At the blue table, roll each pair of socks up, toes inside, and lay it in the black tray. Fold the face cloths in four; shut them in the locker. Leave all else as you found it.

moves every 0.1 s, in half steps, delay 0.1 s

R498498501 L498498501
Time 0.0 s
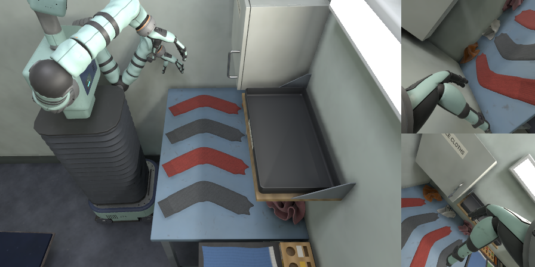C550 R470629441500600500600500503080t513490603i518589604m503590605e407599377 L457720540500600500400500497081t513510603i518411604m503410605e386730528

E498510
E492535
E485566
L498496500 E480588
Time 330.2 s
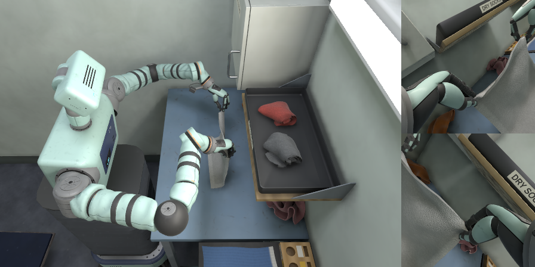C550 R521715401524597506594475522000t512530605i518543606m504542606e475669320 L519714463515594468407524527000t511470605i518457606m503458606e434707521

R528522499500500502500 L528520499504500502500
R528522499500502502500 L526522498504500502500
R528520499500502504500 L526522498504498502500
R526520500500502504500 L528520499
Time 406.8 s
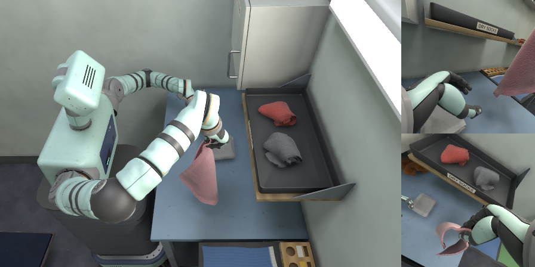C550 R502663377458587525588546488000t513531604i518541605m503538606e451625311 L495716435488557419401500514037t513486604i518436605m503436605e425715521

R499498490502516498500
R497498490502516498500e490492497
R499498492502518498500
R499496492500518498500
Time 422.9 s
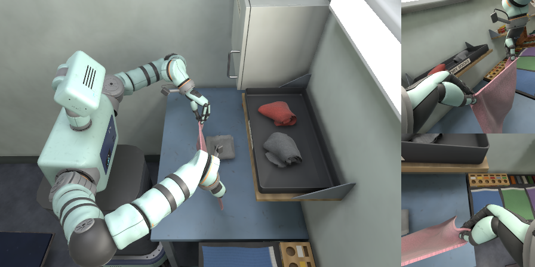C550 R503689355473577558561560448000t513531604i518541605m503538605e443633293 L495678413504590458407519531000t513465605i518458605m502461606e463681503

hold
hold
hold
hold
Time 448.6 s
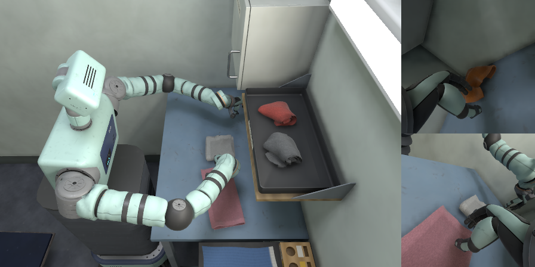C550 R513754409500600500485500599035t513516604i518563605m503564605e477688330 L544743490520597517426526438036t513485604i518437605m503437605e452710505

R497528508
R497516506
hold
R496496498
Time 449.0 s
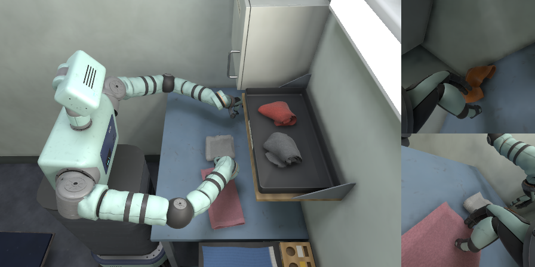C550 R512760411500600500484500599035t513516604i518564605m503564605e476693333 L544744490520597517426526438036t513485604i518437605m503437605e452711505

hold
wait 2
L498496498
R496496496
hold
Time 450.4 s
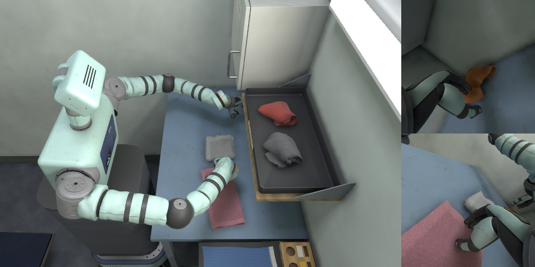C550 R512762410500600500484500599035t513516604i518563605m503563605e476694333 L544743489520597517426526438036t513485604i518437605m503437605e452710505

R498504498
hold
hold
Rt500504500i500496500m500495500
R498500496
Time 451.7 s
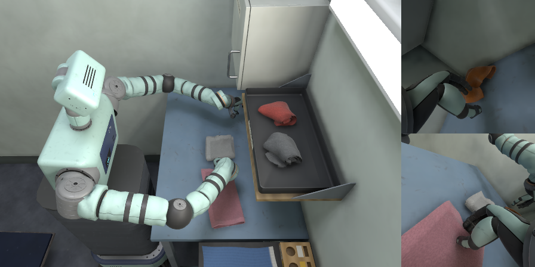C550 R512762410500600500484500599019t512522605i518554605m503553605e476694333 L544743489520597517426526438036t513485604i518437605m503437605e452710505

Rt500505500i500496500
Rt500506500i500496500m500495500
Rt500506499i500496500m500495500
Rt500507499i500495500m500495500
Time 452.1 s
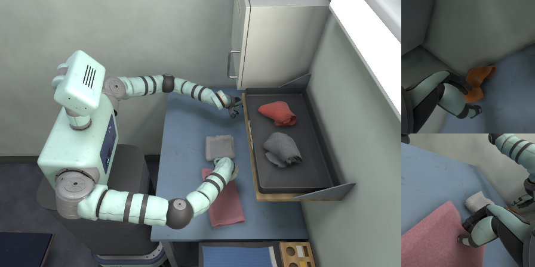C550 R512762410500600500484500599012t512525605i517551605m503549605e476694333 L544743489520597517426526438036t513485604i518437605m503437605e452710505

Rt500507499i500495500m500495500
Rt500502500i500495500m500494500
Ri500494499m500498499
Ri500493499
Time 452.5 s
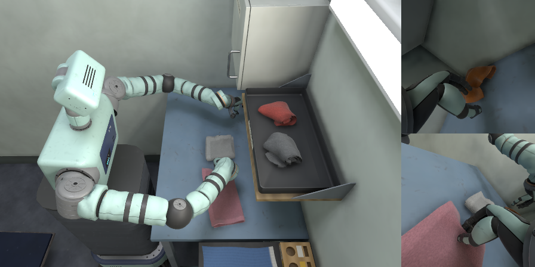C550 R512762410500600500484500599008t512525605i517547606m503545606e476694333 L544743489520597517426526438036t513485604i518437605m503437605e452710505

R498504496i500493499
Rt501506498i500497499m500498499
Rt502517495i499492496m501495498
Rt503527490i499486493m501491496
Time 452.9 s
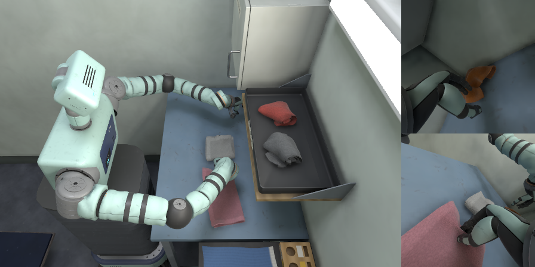C550 R512762410500600500485500599007t512524605i518543606m503545605e476694333 L544743489520597517426526438036t513485604i518437605m503437605e453710505

Rt504533486i498483490m501489495
hold
Ri501484491
R498502496
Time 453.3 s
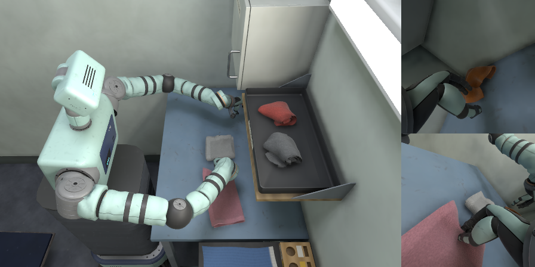C550 R512762410500600500485500599003t513527605i518543605m504544605e476694333 L544743489520597517426526438036t513485604i518437605m503437605e453710505

hold
R499504494
hold
R499502494
hold
R499504494
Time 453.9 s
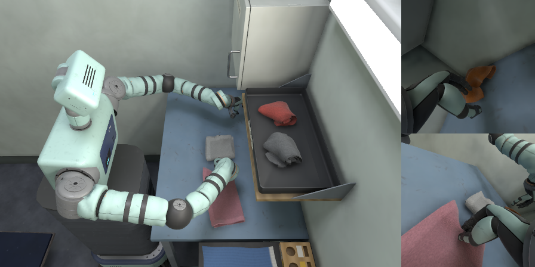C550 R512762410500600500484500599003t512528605i517543605m504544605e476694333 L544743490520597517426526438036t513485604i518437605m503437605e453710505

hold
R499502494
hold
R499502494
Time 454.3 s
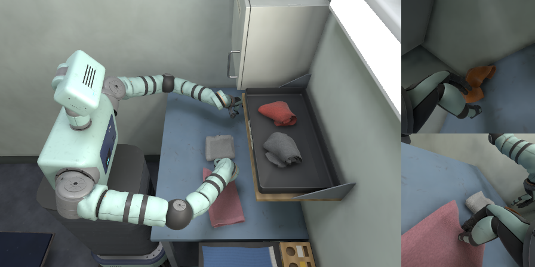C550 R512762409500600500485500599003t512528605i517543605m504544605e476694332 L544743489520597517426526438036t513485604i518437605m503437605e453710505

hold
R497502494
hold
R499502494
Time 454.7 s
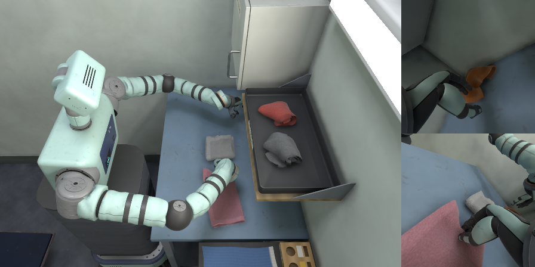C550 R512762409500600500485500599003t512528605i517543605m504544605e476694332 L544743489520597517426526438036t513485604i518437605m503437605e453710505

hold
hold
hold
R499496494502500500500
R499488492504500500500
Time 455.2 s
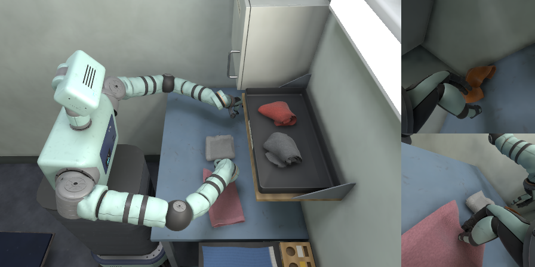C550 R512762408500600500484500599003t512528605i517543605m504544605e476694332 L544743489520597517426526438036t513485604i518437605m503437605e453710505

R499484492504500500500
R499480492504500500500
R497480494506500501500
R497480494506500501500
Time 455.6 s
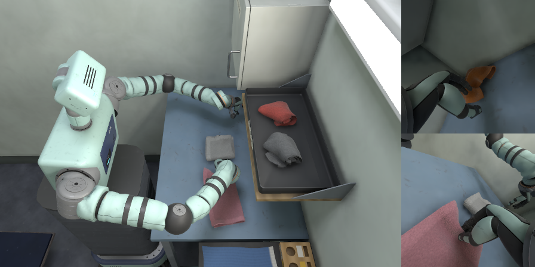C550 R513759407500600504484496599003t512528605i517543605m504544606e476693329 L545743489520597517426526438036t513485604i518437605m503437605e452710505

R499478488508500501500e499496488
R500476484510500503500
R500476482510500503500
R500478482510500501500
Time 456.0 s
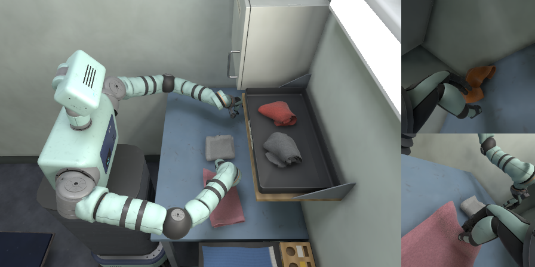C550 R513754405499600510485490598003t512528605i517543605m504544606e475692325 L544743489520597517426526438036t513485604i518437605m503437605e452710505

R500478484512500501500
R499478486510500503500
R501486490506500501500
R498494496
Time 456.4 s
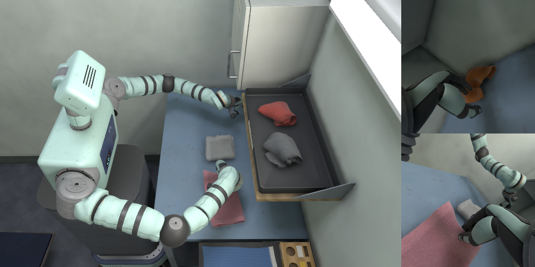C550 R513750402498599517485483597003t512528605i517543605m504544606e474693320 L544743489520597517426526438036t513485604i518437605m503437605e452710505

hold
hold
R499492488508500503500
R502484476514500503500
R503482470516500502500e484530476
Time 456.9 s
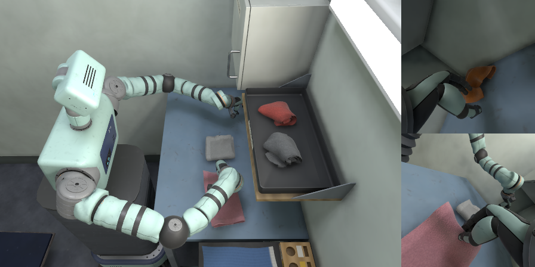C550 R514750401497598519485480597003t512528605i517543605m504545606e473694318 L544743489520597517426526438036t513485604i518437605m503437605e452710505

R503482470516500502500e482538478
R505482470516502504500e484536482
R505484472516502504500e483534484
R503488470514500501500e483532486
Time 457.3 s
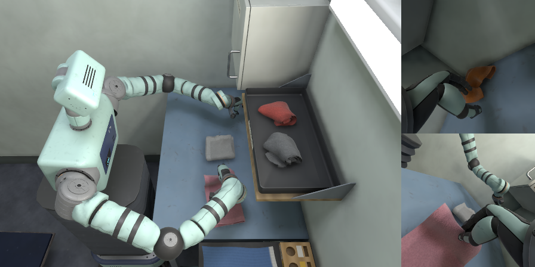C550 R515746395496595531486469594003t512528605i517543605m504545606e469700312 L544743489520597517426526438036t513485604i518437605m503437605e452710505

R503490468512500501500e485528489
R503492468512500501500e485526491
R501492468512500501500e484528495
R501492466512500503500e484528496
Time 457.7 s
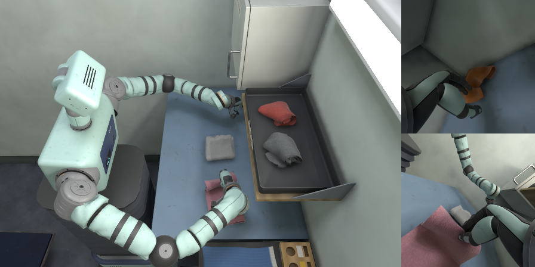C550 R516744389495592540487460591003t512528605i517543605m504545606e465706308 L544743489520597517426526438036t513485604i518437605m503437605e452710505

R501494466512500503500e486528499
R503502472512500501500e490526503
R502508476510500501500e491522505
R500510476508500501500e493518507
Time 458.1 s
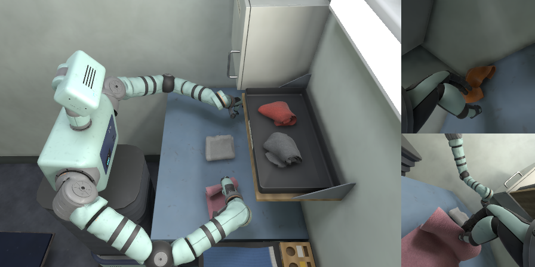C550 R517743382493588548487452587002t512529605i517543605m504545606e462712307 L544743489520597517426526438036t513485604i518437605m503437605e452710505

R500508476508500501500e493518507
R500508476508500501500e495516510
R500512476508500501500e497516510
R502510476508500501500e497514510
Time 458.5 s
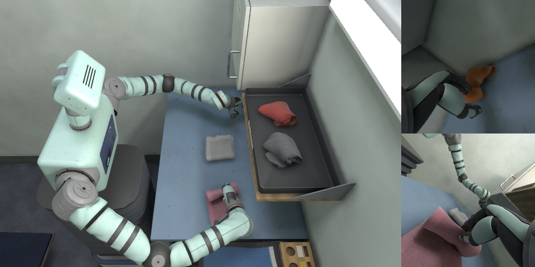C550 R518746377493584553488446583002t512529605i517543605m504545606e459716307 L544743489520597517426526438036t513485604i518437605m503437605e452710505

R502510476506500501500e499514512
R500512478504500500500e499512512
R498514480504500500500e501510514
R500514482504500500500e503508514
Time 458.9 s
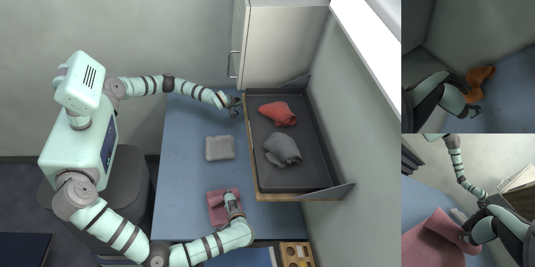C550 R519749372492582557488442581002t512529605i517544605m504545606e458719309 L545743489520597517426526438036t513485604i518437605m503437605e452710505

R500514482504500500500e505506515
R500516482e504506516
R500514482502500500500e504506516
R500514480504500500500e506504517
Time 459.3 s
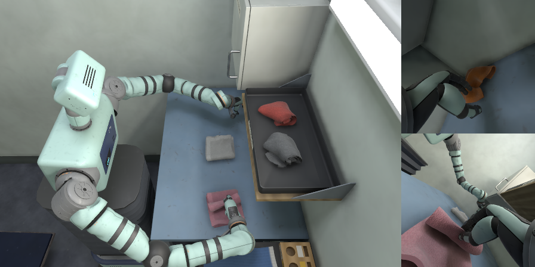C550 R519753368492580559488440579002t512529605i517544605m504545606e458721311 L544743489520597517426526438036t513485604i518437605m503437605e452710505

R500514482e508502517
R499508490502500500500
hold
hold
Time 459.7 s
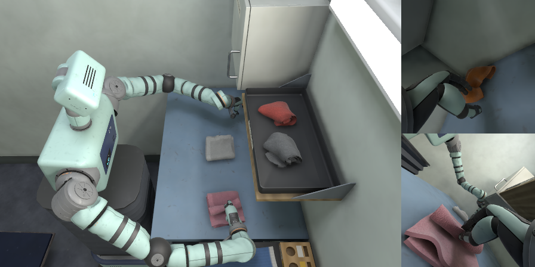C550 R520756364491578561488438578002t512529605i517544605m504545606e458722313 L544743489520597517426526438036t513485604i518437605m503437605e452710505

hold
hold
R499496492i499482491
R499494486t503519492i499491495m499497496
R500494484t501500498i500508500m499510499
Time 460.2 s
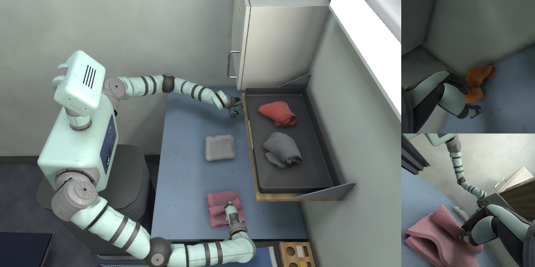C550 R520756364491579561488438578002t512529605i517544605m504545606e458722313 L544743489520597517426526438036t513485604i518437605m503437605e452710505

R500494482t501486500i501519500m500515499e507498509
R500492482498500500500t501483500i501520500m500518500e505498509
R500490482494500499500t501482500i501517499m500515500e504494502
R500488480494500499500t500492500i500507499m500508500e504492500
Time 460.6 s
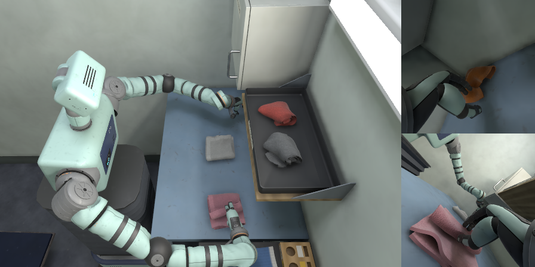C550 R520756360491579561489438578025t513520604i517559606m504558605e459722313 L544743489520597517426526438036t513485604i518437605m503437605e452711505

R500488480494500499500t500498500i500502500m500502500e504492498
R500488480494500497500e504492498
R500488480494500497500i500499500e504492500
R498486482490500499500i500499500e504492498
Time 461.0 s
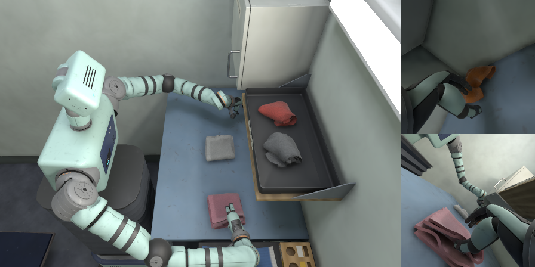C550 R521754355492582557488442581041t513512604i518566605m503566605e459721312 L544743489520597517426526438036t513485604i518437605m503437605e452710505

R497480486488500499500e503492494
R499478486488500499500e503490492
R499478486488500499500
R499478486488500497500
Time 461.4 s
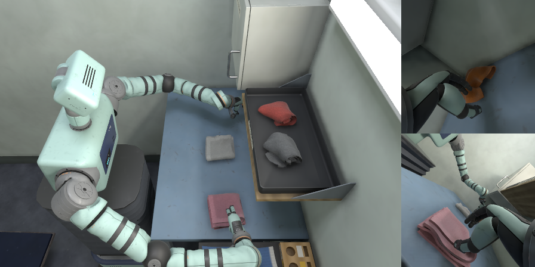C550 R522751351493586550488449585040t513513604i518565605m503566605e458720309 L544743489520597517426526438036t513485604i518437605m503437605e452710505

R497478486488500497500
R489470489486504499500
R480462496486506499500
R474460500484508498500
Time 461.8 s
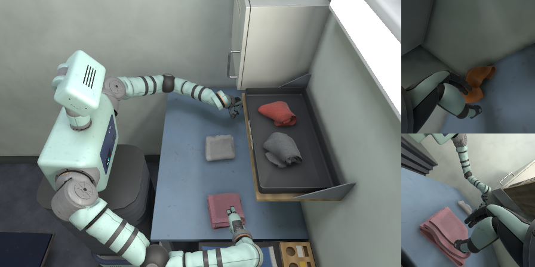C550 R521746348495591541488458590039t513513604i518565605m503566605e457718305 L545743489520597517426526438036t513485604i518437605m503437605e452710505

R474458500484510498500
R474460500486508501500
R476462500486508501500
R484476500
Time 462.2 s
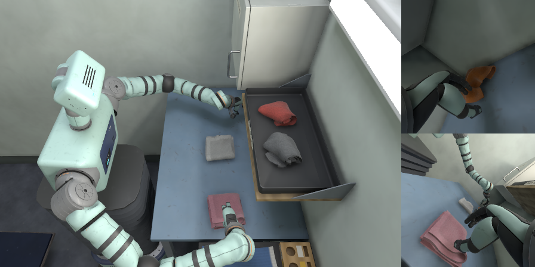C550 R516738348498595530494470595039t513513604i518565605m503566605e452717297 L544743489520597517426526438036t513485604i518437605m503437605e452710505

hold
hold
hold
hold
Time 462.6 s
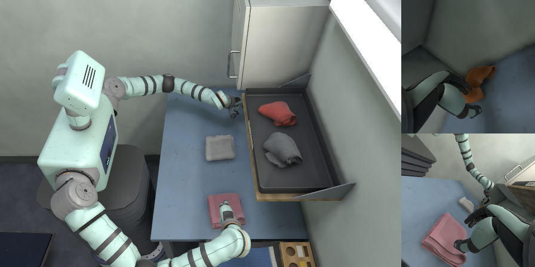C550 R514735347499596526496474596039t513513604i518565605m503566605e451716295 L544743489520597517426526438036t513485604i518437605m503437605e452710505

hold
hold
R498498502
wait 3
L511506513496490502500
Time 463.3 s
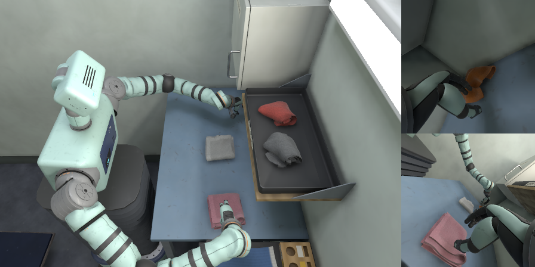C550 R514735348499596527496473596039t513513604i518565605m503566605e451716295 L544743489520597517426526438036t513485604i518437605m503437605e452710505

L525516529493480505500
L529520533493478505500
L529520531493478505500
L529518533493478505500
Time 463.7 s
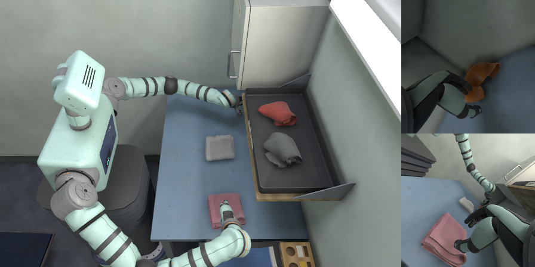C550 R514735348499596527496473596039t513513604i518565605m503566605e451716295 L549747494515598515433521429036t513485604i518437605m503437605e457710500

L529518533493476505500
L529518533494476503500
L525518531496480504500
L514520519498488502500
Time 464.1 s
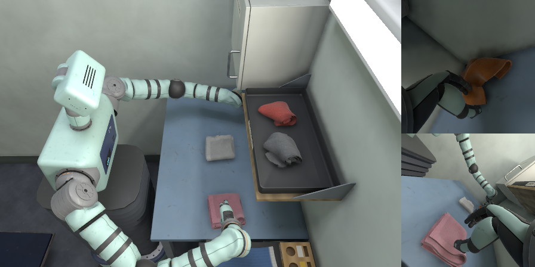C550 R514735348499596526496473596039t513513604i518565605m503566605e451716295 L556752501508599511446514417036t513485604i518437605m503437605e465707490

L503522508
L498524504
L498524504
L498516502
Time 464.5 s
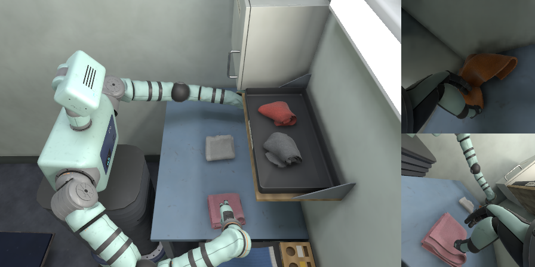C550 R514735348499596527496473596039t513513604i518565605m503566605e451716295 L558758504506599510450512414036t513485604i518437605m503437605e469705482

L496510500500500500500
L494506499
L494502499
L494500499
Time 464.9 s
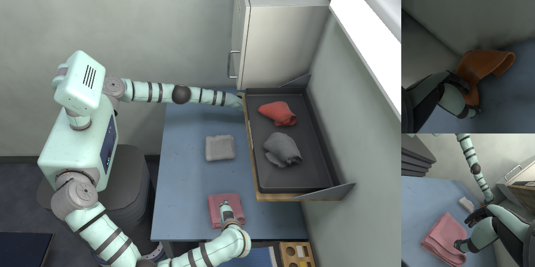C550 R515735348499596527496473596039t513513604i518565605m503566605e451716295 L559762505506599511450512414036t513485604i518437605m503437605e470705479

hold
hold
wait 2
L494496499498500502500t500497500i500502500m500502500
L492498499494500503500t500495500i500505500m500505500
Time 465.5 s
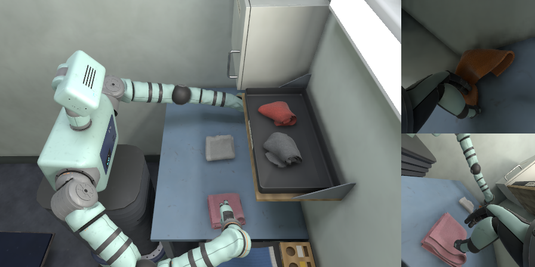C550 R514735348499596527496473596039t513513604i518565605m503566605e451716295 L559762505506599511450512414036t513485604i518437605m503437605e470705478

L492496497494500503500t500495500
L492496497496500502500t500495500i500504500m500505500
Lt500496500i500504500m500505500
Lt500496500i500504500
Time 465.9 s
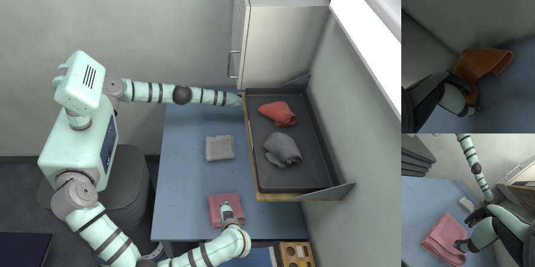C550 R514735348499596527496473596039t513513604i518565605m503566605e451716295 L559763504504600507450508414026t513480604i518441605m503441605e471703477

L492496499t500496500i500504500m500505500
Lt500496500i500504500m500505500
L492496497t500496500i500504500
Lt500496500i500505500m500505500
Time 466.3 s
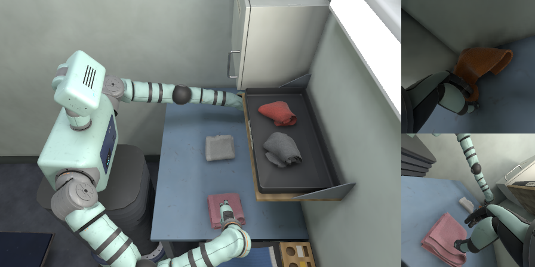C550 R514735348499596527496473596039t513513604i518565605m503566605e451716295 L558763504504600507450508414017t513476605i518446605m503447605e471704477

L492496497t500495500i500505500m500505500
Lt500495500i500505500m500505500
L492496497502500498500t500495500i500505500m500505500
Lt500495500i500505500m500505500
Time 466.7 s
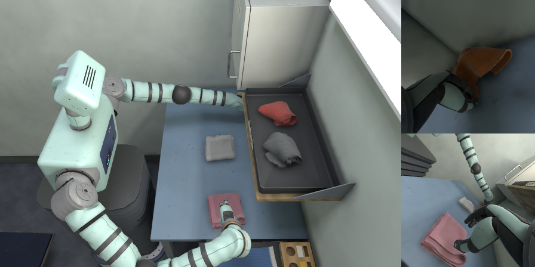C550 R514735348499596527496473596039t513513604i518565605m503566605e451716295 L558763504504600507450508414007t513471605i518451605m503453605e471704478

Lt500495500i500506500m500505500
Lt500495500i500506500m500505500
Lt499494500i500507499m500506500
Lt499494500i500506498
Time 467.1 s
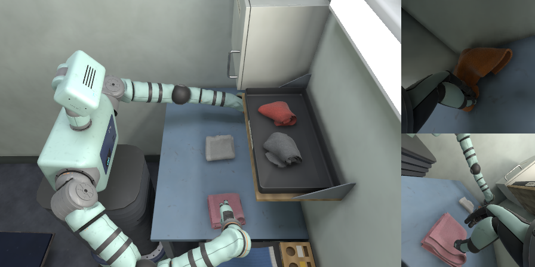C550 R514735348499596527496473596039t513513604i518565605m503566605e451716295 L558763503505600508450509414000t513466605i518456606m503458606e470705479

Lt500492498m501503499
Lt502480493i498512495m501506497
Lt504470487i497518491m501509495
Lt505468484i496519489m501510494
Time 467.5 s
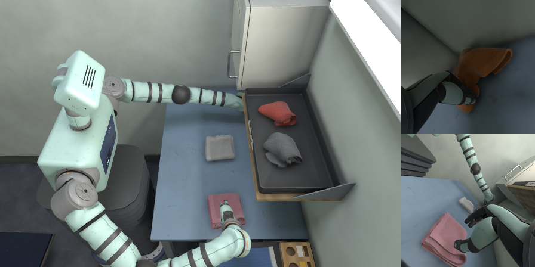C550 R514735348499596527496473596039t513513604i518565605m503566605e451716295 L558763503504600508450509414000t511464605i518459605m504462605e470705479

Lt505471486
Lt505472486i497518490
L492496499
L490496501
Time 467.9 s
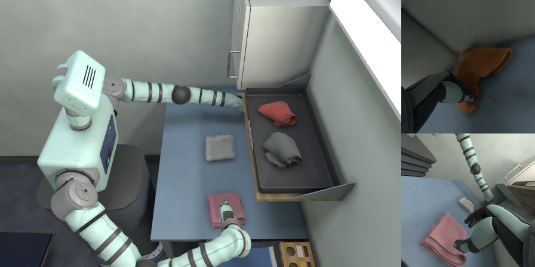C550 R514735348499596527496473596039t513513604i518565605m503566605e451716295 L558763503504600508450509414000t511459604i518462604m504463605e470705479

hold
hold
hold
L496490500498500502500t505474487i497517491m501508495
